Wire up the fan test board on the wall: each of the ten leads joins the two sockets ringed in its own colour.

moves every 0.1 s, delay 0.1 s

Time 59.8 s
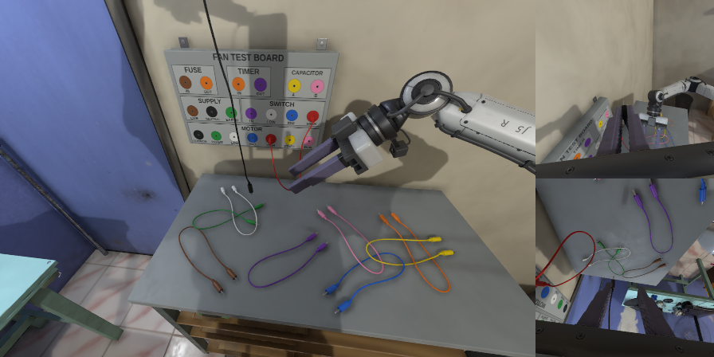C540 R513570336429570506492500400048e614537281 L488474343585542532535500406011e407509290 E500540

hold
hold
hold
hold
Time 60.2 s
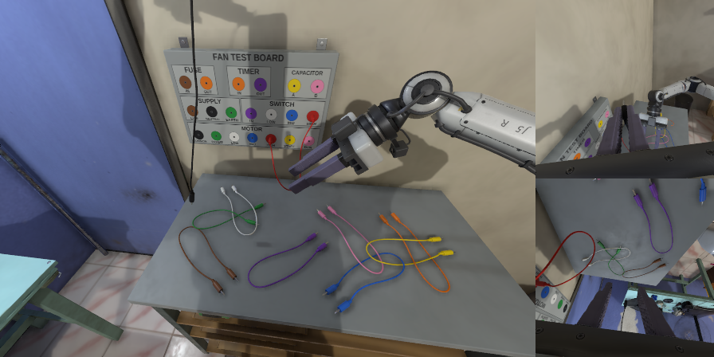C540 R513570336429570506492500400048e614537281 L488474343585542532535500406011e407509290 E500540

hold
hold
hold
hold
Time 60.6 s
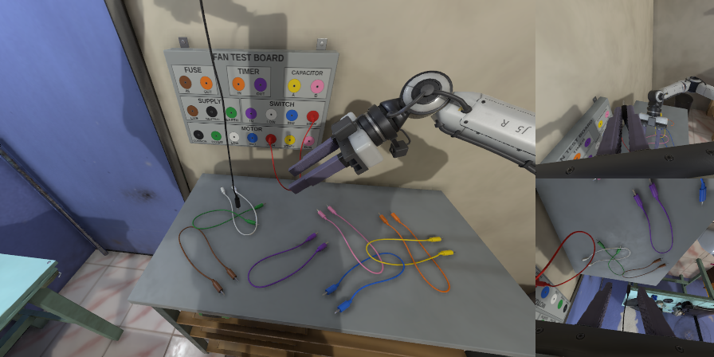C540 R513570336429570506492500400048e614537281 L488474343585542532535500406011e407509290 E500540

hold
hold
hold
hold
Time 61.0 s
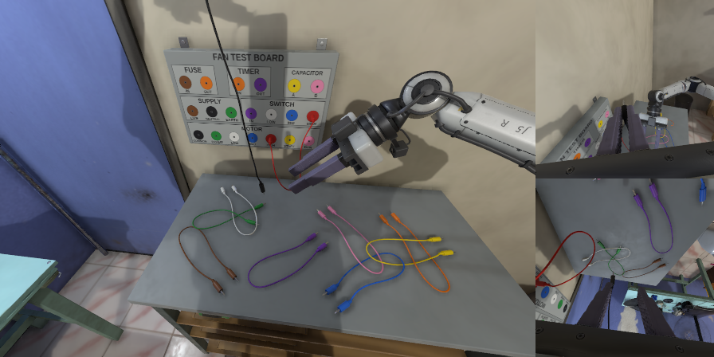C540 R513570336429570506492500400048e614537281 L488474343585542532535500406011e407509290 E500540

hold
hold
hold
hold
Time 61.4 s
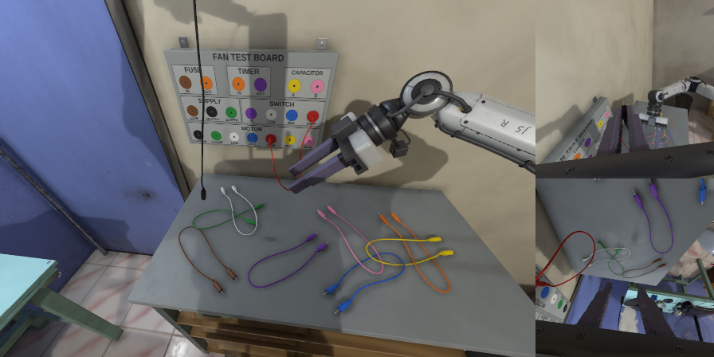C540 R513570336429570506492500400048e614537281 L488474343585542532535500406011e407509290 E500540

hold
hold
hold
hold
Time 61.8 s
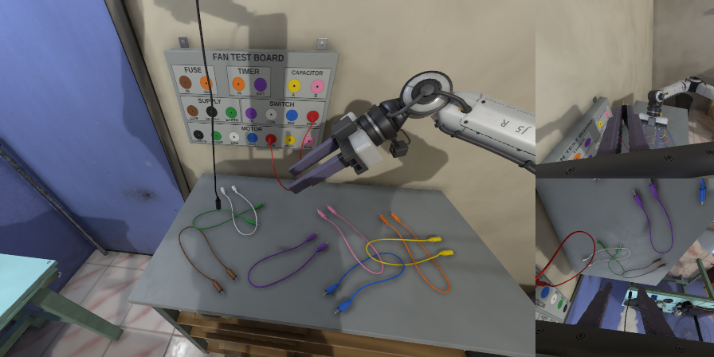C540 R513570336429570506492500400048e614537281 L488474343585542532535500406011e407509290 E500540

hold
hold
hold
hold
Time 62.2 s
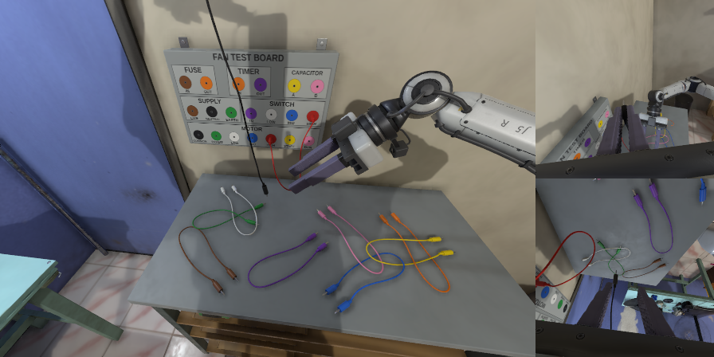C540 R513570336429570506492500400048e614537281 L488474343585542532535500406011e407509290 E500540

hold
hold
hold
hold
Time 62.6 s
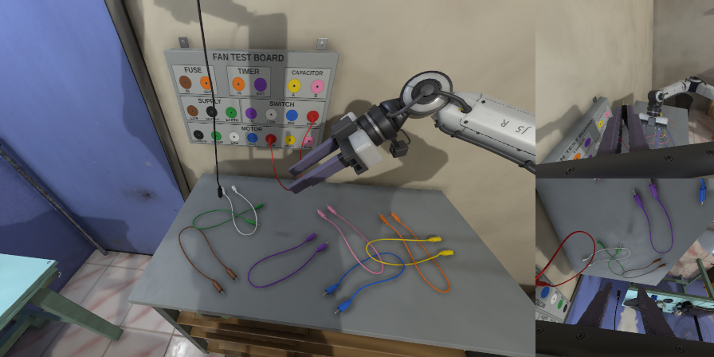C540 R513570336429570506492500400048e614537281 L488474343585542532535500406011e407509290 E500540

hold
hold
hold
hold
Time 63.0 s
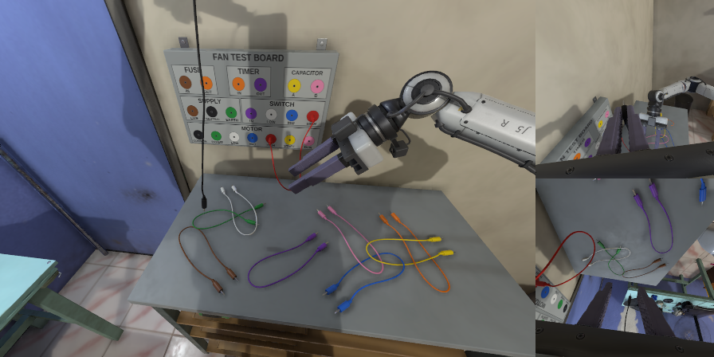C540 R513570336429570506492500400048e614537281 L488474343585542532535500406011e407509290 E500540

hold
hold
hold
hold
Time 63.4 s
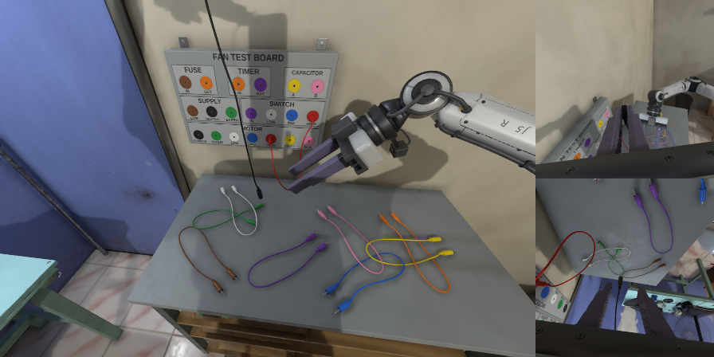C540 R513570336429570506492500400048e614537281 L488474343585542532535500406011e407509290 E500540

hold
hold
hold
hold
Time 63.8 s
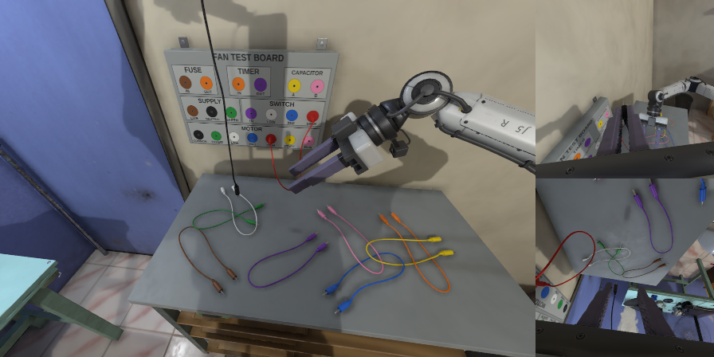C540 R513570336429570506492500400048e614537281 L488474343585542532535500406011e407509290 E500540

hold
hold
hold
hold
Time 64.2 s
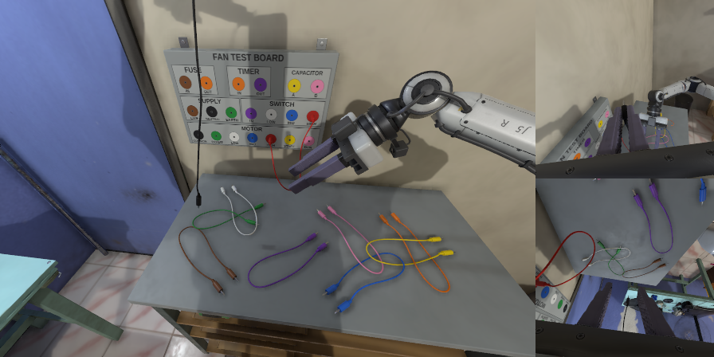C540 R513570336429570506492500400048e614537281 L488474343585542532535500406011e407509290 E500540

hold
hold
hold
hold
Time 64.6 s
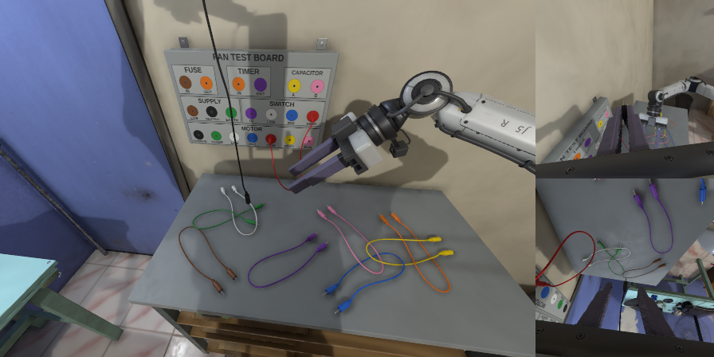C540 R513570336429570506492500400048e614537281 L488474343585542532535500406011e407509290 E500540

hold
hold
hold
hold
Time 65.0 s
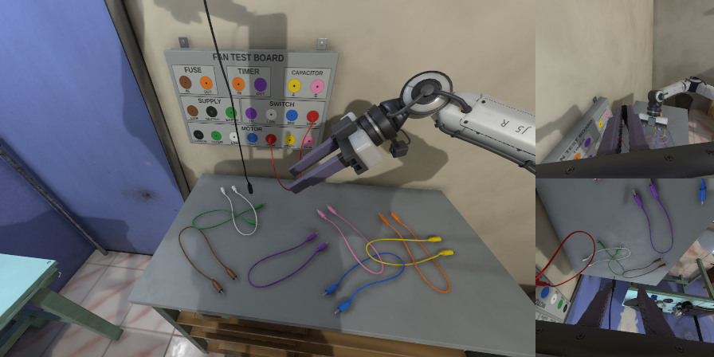C540 R513570336429570506492500400048e614537281 L488474343585542532535500406011e407509290 E500540

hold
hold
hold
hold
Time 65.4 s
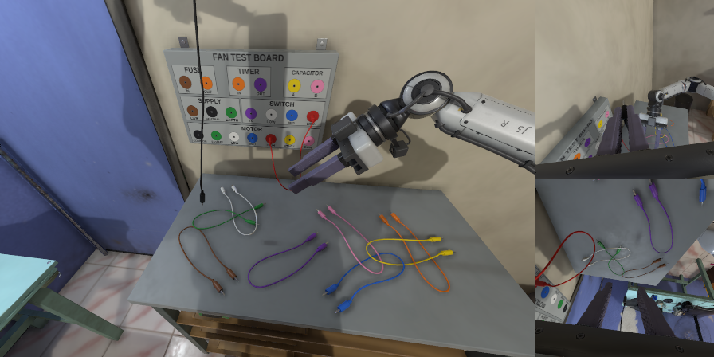C540 R513570336429570506492500400048e614537281 L488474343585542532535500406011e407509290 E500540

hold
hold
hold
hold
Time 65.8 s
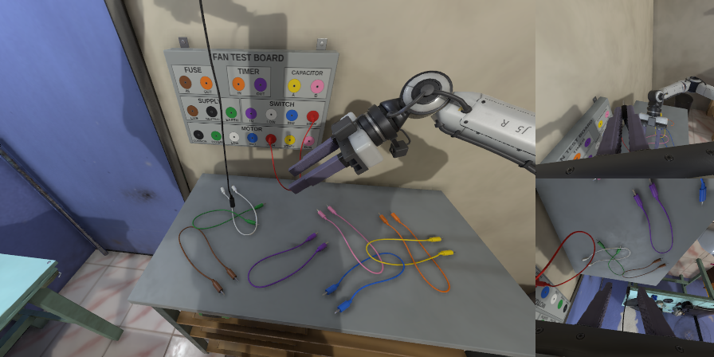C540 R513570336429570506492500400048e614537281 L488474343585542532535500406011e407509290 E500540

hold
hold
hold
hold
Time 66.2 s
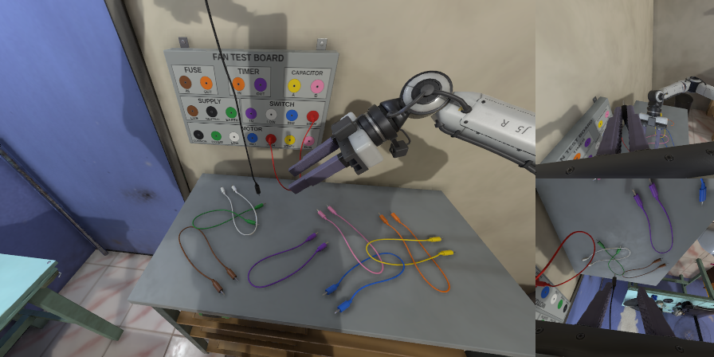C540 R513570336429570506492500400048e614537281 L488474343585542532535500406011e407509290 E500540

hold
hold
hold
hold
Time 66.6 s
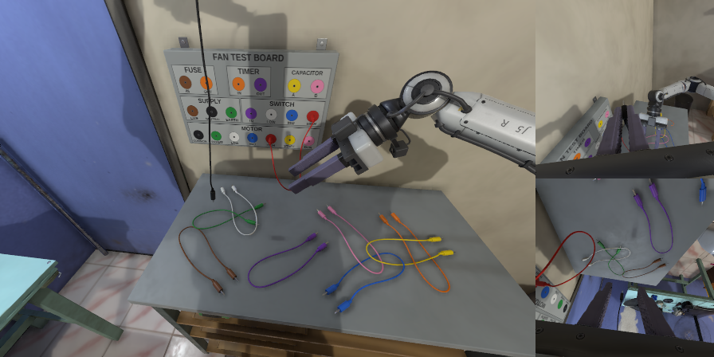C540 R513570336429570506492500400048e614537281 L488474343585542532535500406011e407509290 E500540

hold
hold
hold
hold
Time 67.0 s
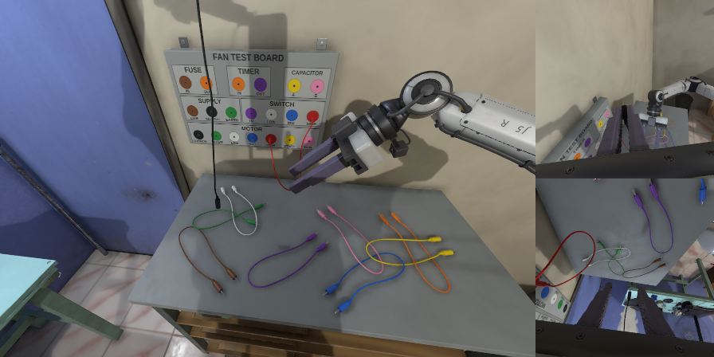C540 R513570336429570506492500400048e614537281 L488474343585542532535500406011e407509290 E500540

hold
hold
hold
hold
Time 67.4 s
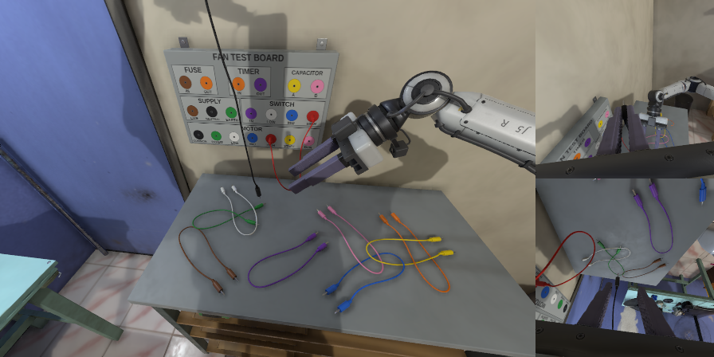C540 R513570336429570506492500400048e614537281 L488474343585542532535500406011e407509290 E500540

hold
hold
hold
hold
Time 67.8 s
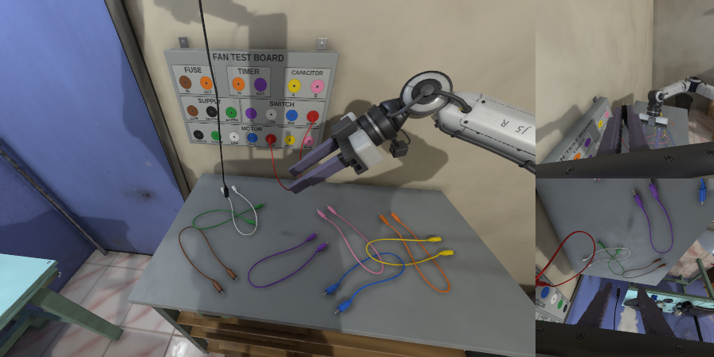C540 R513570336429570506492500400048e614537281 L488474343585542532535500406011e407509290 E500540

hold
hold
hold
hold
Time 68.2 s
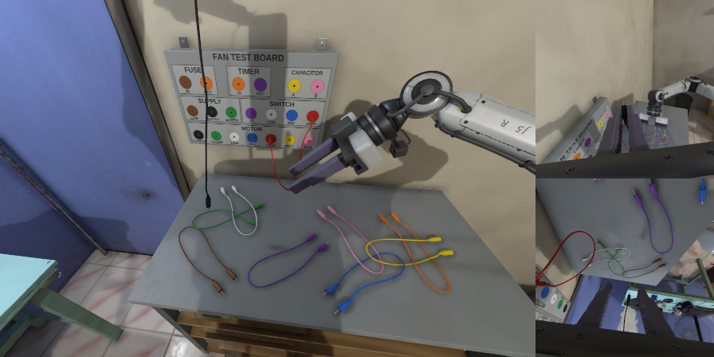C540 R513570336429570506492500400048e614537281 L488474343585542532535500406011e407509290 E500540

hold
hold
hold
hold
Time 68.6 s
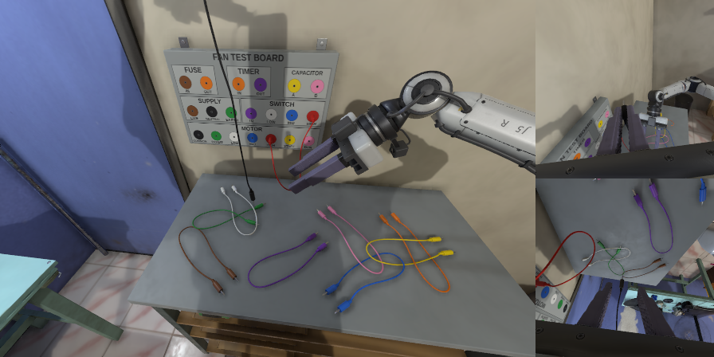C540 R513570336429570506492500400048e614537281 L488474343585542532535500406011e407509290 E500540

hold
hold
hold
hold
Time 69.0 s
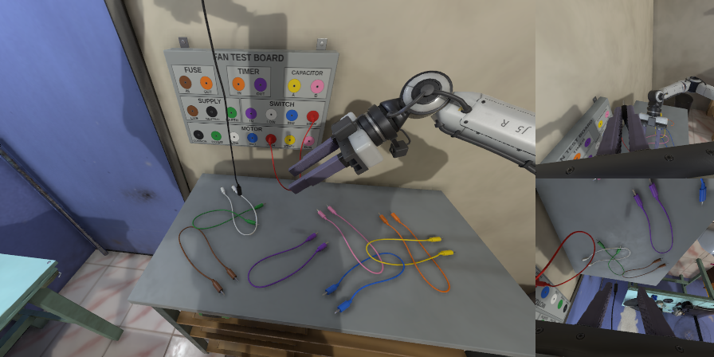C540 R513570336429570506492500400048e614537281 L488474343585542532535500406011e407509290 E500540

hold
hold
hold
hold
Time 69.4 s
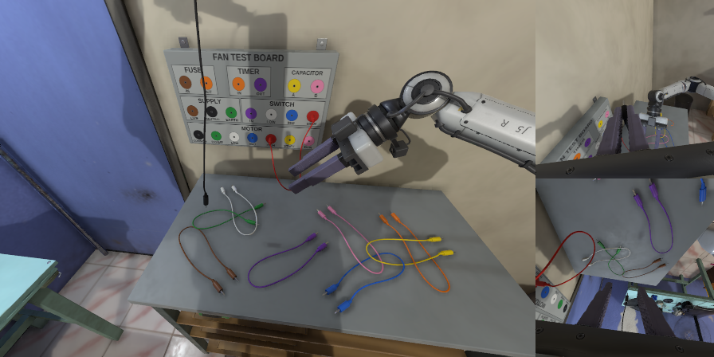C540 R513570336429570506492500400048e614537281 L488474343585542532535500406011e407509290 E500540

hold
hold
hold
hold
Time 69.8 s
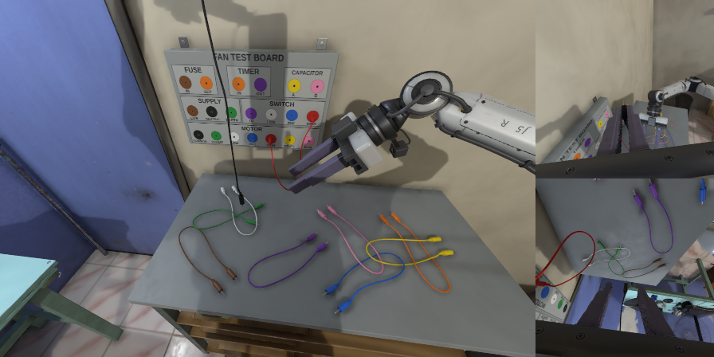C540 R513570336429570506492500400048e614537281 L488474343585542532535500406011e407509290 E500540

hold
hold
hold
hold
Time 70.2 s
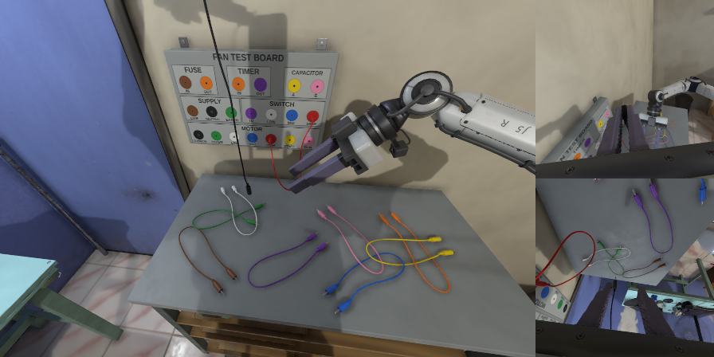C540 R513570336429570506492500400048e614537281 L488474343585542532535500406011e407509290 E500540

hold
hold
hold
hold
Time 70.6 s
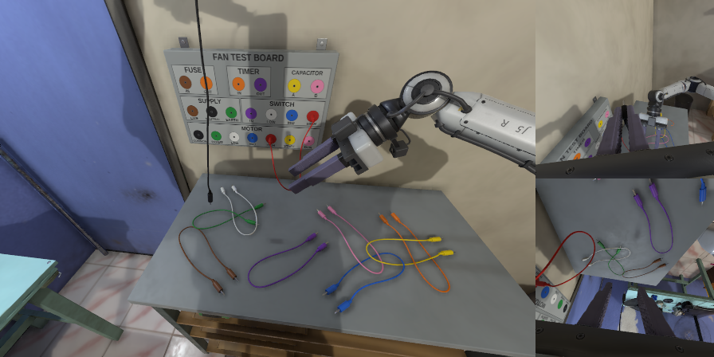C540 R513570336429570506492500400048e614537281 L488474343585542532535500406011e407509290 E500540

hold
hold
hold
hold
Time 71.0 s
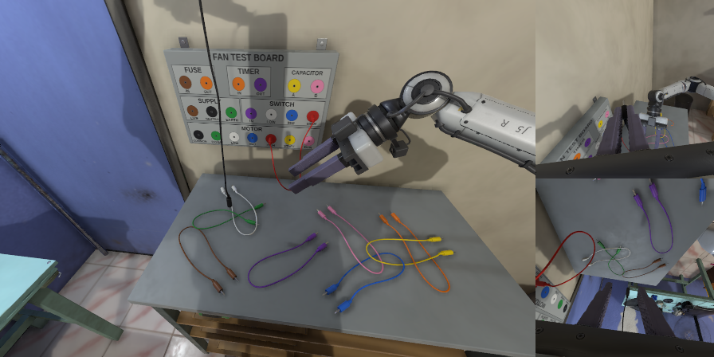C540 R513570336429570506492500400048e614537281 L488474343585542532535500406011e407509290 E500540

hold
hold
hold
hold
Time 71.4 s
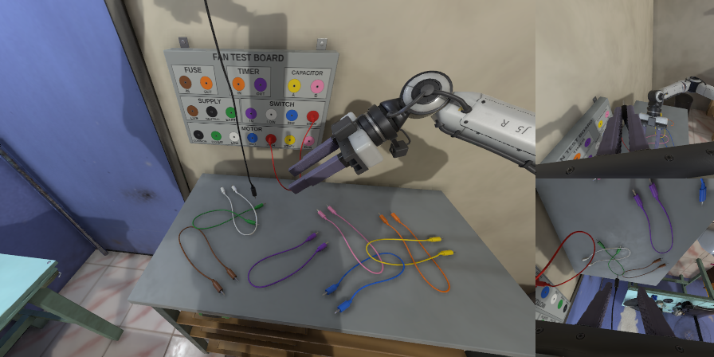C540 R513570336429570506492500400048e614537281 L488474343585542532535500406011e407509290 E500540

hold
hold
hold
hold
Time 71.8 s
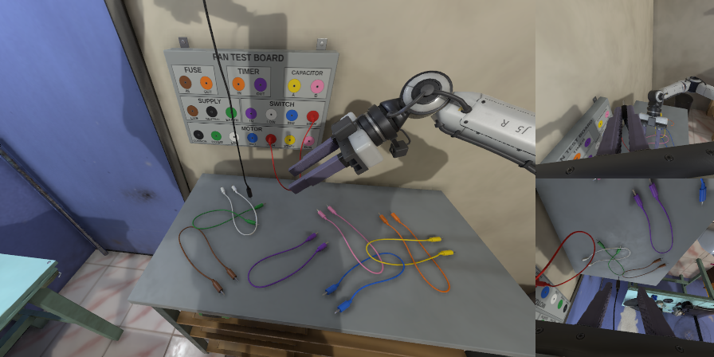C540 R513570336429570506492500400048e614537281 L488474343585542532535500406011e407509290 E500540

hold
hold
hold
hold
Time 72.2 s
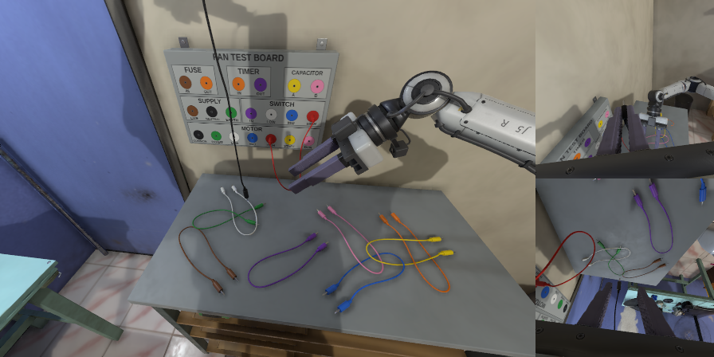C540 R513570336429570506492500400048e614537281 L488474343585542532535500406011e407509290 E500540

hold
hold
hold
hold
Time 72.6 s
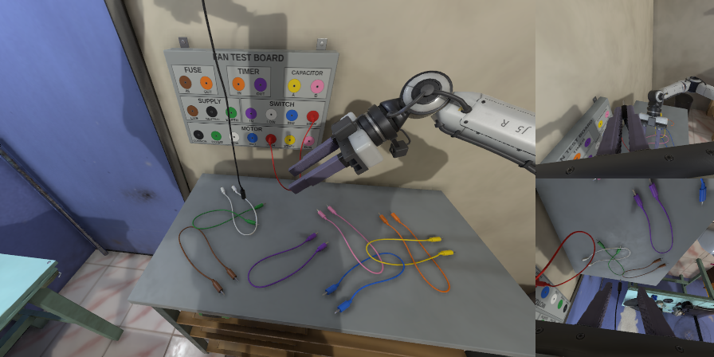C540 R513570336429570506492500400048e614537281 L488474343585542532535500406011e407509290 E500540

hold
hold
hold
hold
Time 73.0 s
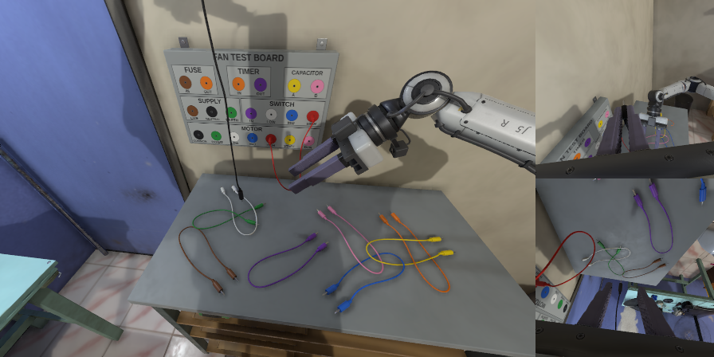C540 R513570336429570506492500400048e614537281 L488474343585542532535500406011e407509290 E500540

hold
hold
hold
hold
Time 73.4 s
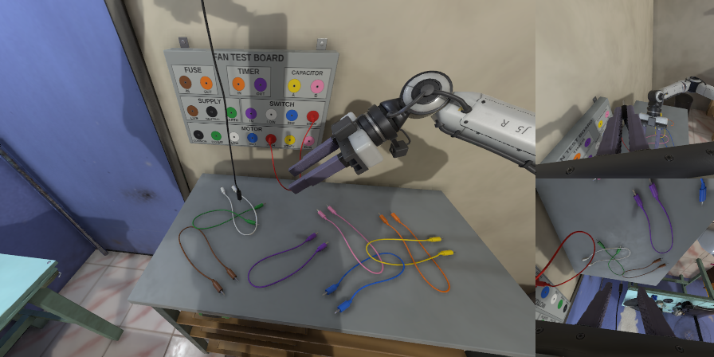C540 R513570336429570506492500400048e614537281 L488474343585542532535500406011e407509290 E500540

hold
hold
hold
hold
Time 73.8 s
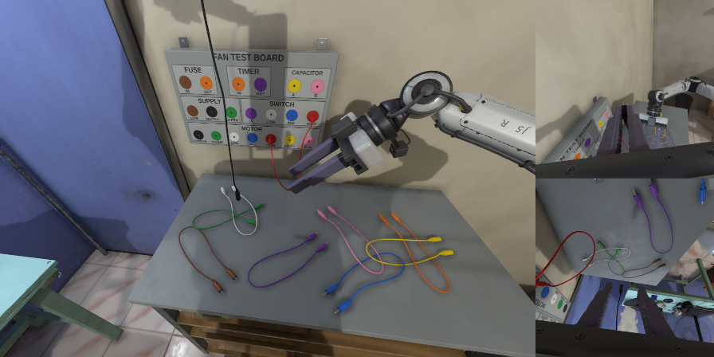C540 R513570336429570506492500400048e614537281 L488474343585542532535500406011e407509290 E500540

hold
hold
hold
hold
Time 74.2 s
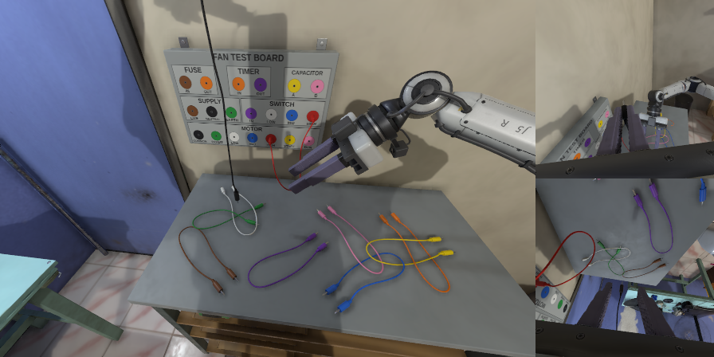C540 R513570336429570506492500400048e614537281 L488474343585542532535500406011e407509290 E500540

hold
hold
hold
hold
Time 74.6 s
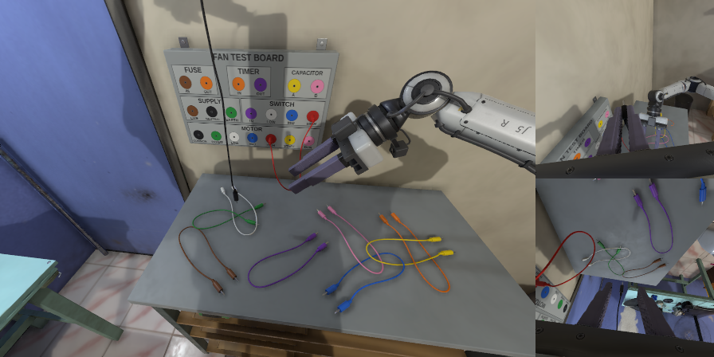C540 R513570336429570506492500400048e614537281 L488474343585542532535500406011e407509290 E500540

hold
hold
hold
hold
